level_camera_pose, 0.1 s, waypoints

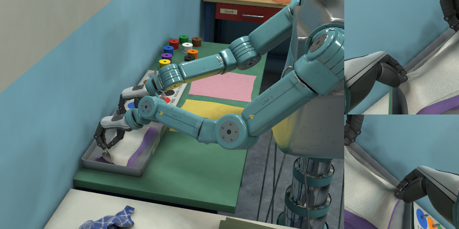R -139 864 1503, -25 97 6, -94 -26 22, 0, tips 16 37 123, 21 54 125, 3 48 126. L -183 863 1316, -25 97 6, 94 26 -22, 0, tips 16 -42 122, 20 -57 125, 5 -54 124. Base. Camera 917, 1 49 87, 100 -2 0
R465716626475597506406474522000t500500500i500500500m500500500 L454716579475597506594526478000t500500500i500500500m500500500 B500500500

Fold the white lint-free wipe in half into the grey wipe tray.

R465716626475597506406475522000t500505498i500499499m501504499 Lt500500499i500502498m500496500 B500501500
